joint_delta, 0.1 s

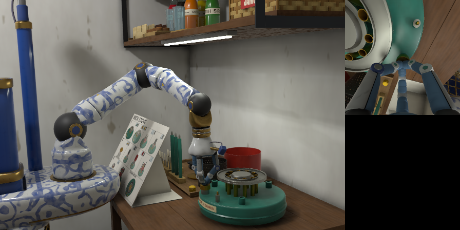R joints -13 58 -76 103 62 70 112, 441 -274 104, 4 -1 -100, -97 23 -4, 0, tips 0 -6 144, 5 3 143, -5 2 143. Torso joints 532. Base. Camera -108 -1376 500, 37 92 -14, 93 -38 -3

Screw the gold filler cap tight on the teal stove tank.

R494543474502541524765500t500503498i493496496m507496496 B500500500
